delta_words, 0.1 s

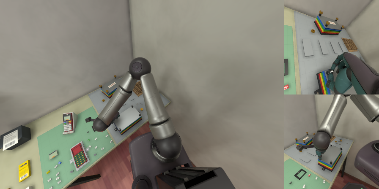R -220 701 293, 0 100 0, 11 0 99, 5, tips 17 32 107, 18 60 108, 7 44 68, -10 41 61, -22 40 55. Base. Camera 1637, 0 80 61, 100 0 0

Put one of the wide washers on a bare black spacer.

R right 1 tipaway 0 open 5t500495500i500504500m500500500r500500500l501501500
